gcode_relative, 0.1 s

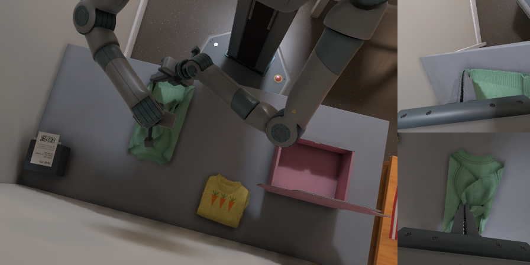R 534 -102 80, -13 -4 -99, 26 -96 0, 3. L 400 -225 23, 25 -63 -74, -13 73 -67, 4. Base. Camera 692 144 1245, -16 -9 -98, -51 86 0

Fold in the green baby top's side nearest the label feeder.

T1 G91 G1 X-1.0 Y5.0 Z-7.8 A0.0 B0.0 C0.0 S0.0
T2 G91 G1 X0.0 Y0.0 Z0.0 A0.0 B0.0 C0.0 S6.5
